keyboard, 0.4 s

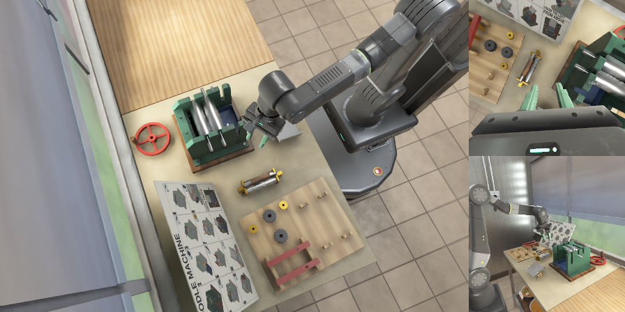R 37 933 361, -21 95 -24, -82 -4 57, 36. Base. Camera 1144, -3 95 31, 100 3 0

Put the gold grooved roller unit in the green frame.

> d16 f31 s31 i1 e14 l9
